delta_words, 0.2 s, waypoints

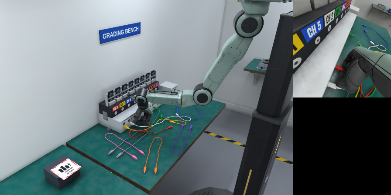R -39 840 1315, -36 93 -6, 60 28 75, 9, tips 23 36 129, 23 77 130, 8 52 89, -13 48 79. Base. Camera 860, 1 45 90, 100 -2 0

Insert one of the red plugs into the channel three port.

R right 5 down 1 near 4 cw 1 close 3t500502500i501496500m500500501r500500501 B500500500
